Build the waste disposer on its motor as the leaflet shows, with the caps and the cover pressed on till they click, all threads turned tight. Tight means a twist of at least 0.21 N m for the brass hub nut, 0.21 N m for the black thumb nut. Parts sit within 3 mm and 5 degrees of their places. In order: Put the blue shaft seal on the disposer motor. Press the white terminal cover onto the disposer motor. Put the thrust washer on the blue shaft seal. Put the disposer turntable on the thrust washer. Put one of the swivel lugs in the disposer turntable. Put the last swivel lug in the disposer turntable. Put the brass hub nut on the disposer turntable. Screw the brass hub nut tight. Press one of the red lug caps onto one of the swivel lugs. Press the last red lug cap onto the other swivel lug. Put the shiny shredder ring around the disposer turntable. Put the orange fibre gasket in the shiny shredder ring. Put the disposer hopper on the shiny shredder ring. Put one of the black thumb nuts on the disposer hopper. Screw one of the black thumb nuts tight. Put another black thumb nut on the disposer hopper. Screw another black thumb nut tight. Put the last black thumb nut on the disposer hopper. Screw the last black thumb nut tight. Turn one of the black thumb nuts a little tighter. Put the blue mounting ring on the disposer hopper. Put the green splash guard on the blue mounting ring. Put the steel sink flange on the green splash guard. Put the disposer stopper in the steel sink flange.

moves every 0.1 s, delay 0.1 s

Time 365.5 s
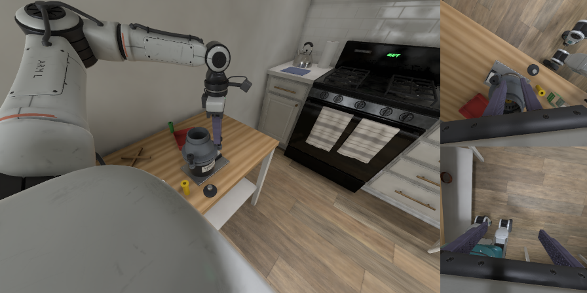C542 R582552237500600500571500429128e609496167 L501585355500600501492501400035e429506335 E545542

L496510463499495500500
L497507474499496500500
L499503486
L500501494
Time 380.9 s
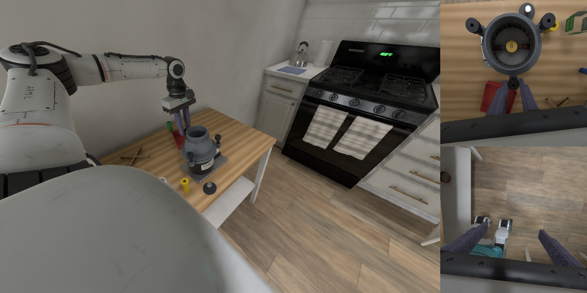C542 R582552237500600500571500429128e609497167 L465597386500600501430500428027e414519331 E545542

L501501497499554501500
L500501497499554501500
L500501497499554501500
L500501497499550501500
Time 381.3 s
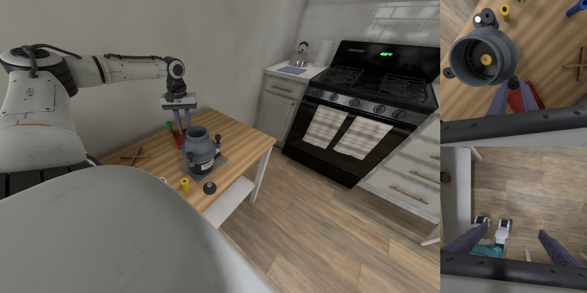C542 R582552237500600500571500429128e609497167 L465597386500600501400500491027e414520331 E545542

L500501497499531501500
L500501497499511501500
hold
hold
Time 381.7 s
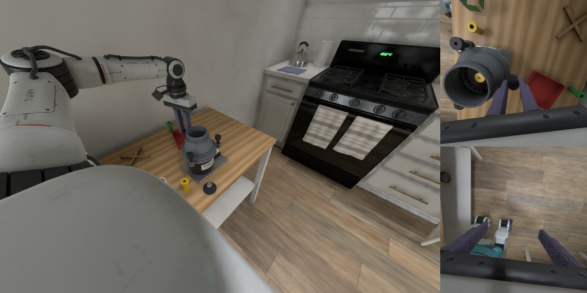C542 R582552237500600500571500429128e609497167 L465597386500600501412500548027e414521331 E545542

L499501497499500501510
L499501497499500501508
hold
hold
L500500500
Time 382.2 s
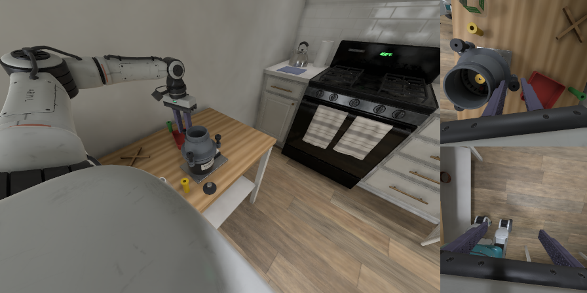C542 R582552237500600500571500429128e609497167 L465598385500600500412500548037e414521331 E545542

hold
hold
L500499501
L500499502501488500500
L500500501501467500500
